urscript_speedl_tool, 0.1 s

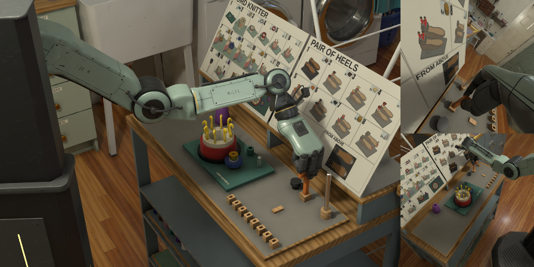R 239 1091 1397, 0 100 0, 52 0 -86, 0, tips 19 44 148, 21 70 150, 8 53 79, -13 49 71. Base. Camera 1202, -3 56 83, 100 5 0

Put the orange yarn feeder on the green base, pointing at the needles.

speedl(in_tool([-0.004, -0.028, -0.124, 0.00, 0.00, -0.13]), a=5)
rq_move(254)
set_thumb([0.000, 0.000, 0.000])
set_index([0.000, 0.000, 0.000])
set_middle([0.000, 0.000, 0.000])
set_ring([0.000, 0.001, -0.010])
set_base([0.000, 0.000, 0.00])
